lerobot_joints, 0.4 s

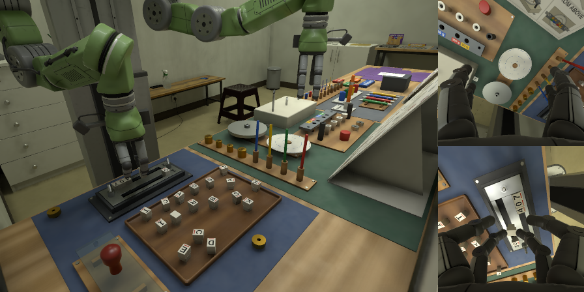R joints -16 -41 61 84 129 138 -25, 339 -113 874, -7 2 -100, -98 20 8, 46, tips 18 -31 131, 18 31 130, -18 16 149, -18 -15 149. L joints 23 -15 82 47 119 149 -140, 465 364 996, 0 0 -100, 57 -82 0, 126, tips 18 74 147, 18 -74 147, -18 -74 147, -18 74 147. Torso joints 770. Base. Camera 842 -270 1172, -69 57 -45, 65 76 -3
{"right_j1.pos": -16.1, "right_j2.pos": -40.7, "right_j3.pos": 61.3, "right_j4.pos": 83.8, "right_j5.pos": 129.3, "right_j6.pos": 138.5, "right_j7.pos": -24.8, "right_grip.pos": 36, "right_thumb_x.pos": 18.4, "right_thumb_y.pos": -31.0, "right_thumb_z.pos": 131.0, "right_index_x.pos": 18.4, "right_index_y.pos": 30.6, "right_index_z.pos": 130.2, "right_middle_x.pos": -18.4, "right_middle_y.pos": 16.3, "right_middle_z.pos": 149.4, "right_ring_x.pos": -18.4, "right_ring_y.pos": -14.9, "right_ring_z.pos": 148.6, "left_j1.pos": 23.3, "left_j2.pos": -15.4, "left_j3.pos": 82.0, "left_j4.pos": 46.7, "left_j5.pos": 118.7, "left_j6.pos": 149.3, "left_j7.pos": -139.6, "left_grip.pos": 100, "left_thumb_x.pos": 18.4, "left_thumb_y.pos": 74.0, "left_thumb_z.pos": 146.6, "left_index_x.pos": 18.4, "left_index_y.pos": -74.1, "left_index_z.pos": 146.5, "left_middle_x.pos": -18.4, "left_middle_y.pos": -74.1, "left_middle_z.pos": 146.5, "left_ring_x.pos": -18.4, "left_ring_y.pos": 74.1, "left_ring_z.pos": 146.5, "t1.pos": 770.1, "forward.pos": 0.0, "left.pos": 0.0, "turn_left.pos": 0.0}

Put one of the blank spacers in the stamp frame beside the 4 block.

{"right_j1.pos": -16.5, "right_j2.pos": -46.4, "right_j3.pos": 63.5, "right_j4.pos": 84.4, "right_j5.pos": 129.4, "right_j6.pos": 136.3, "right_j7.pos": -40.3, "right_grip.pos": 36, "right_thumb_x.pos": 18.4, "right_thumb_y.pos": -30.9, "right_thumb_z.pos": 130.4, "right_index_x.pos": 18.4, "right_index_y.pos": 30.9, "right_index_z.pos": 130.0, "right_middle_x.pos": -18.4, "right_middle_y.pos": 9.6, "right_middle_z.pos": 147.5, "right_ring_x.pos": -18.4, "right_ring_y.pos": -8.3, "right_ring_z.pos": 146.4, "left_j1.pos": 23.3, "left_j2.pos": -15.3, "left_j3.pos": 81.8, "left_j4.pos": 46.7, "left_j5.pos": 118.7, "left_j6.pos": 149.3, "left_j7.pos": -139.5, "left_grip.pos": 100, "left_thumb_x.pos": 18.4, "left_thumb_y.pos": 74.0, "left_thumb_z.pos": 146.6, "left_index_x.pos": 18.4, "left_index_y.pos": -74.1, "left_index_z.pos": 146.5, "left_middle_x.pos": -18.4, "left_middle_y.pos": -74.1, "left_middle_z.pos": 146.5, "left_ring_x.pos": -18.4, "left_ring_y.pos": 74.1, "left_ring_z.pos": 146.5, "t1.pos": 770.0, "forward.pos": 0.0, "left.pos": -0.1, "turn_left.pos": 0.0}
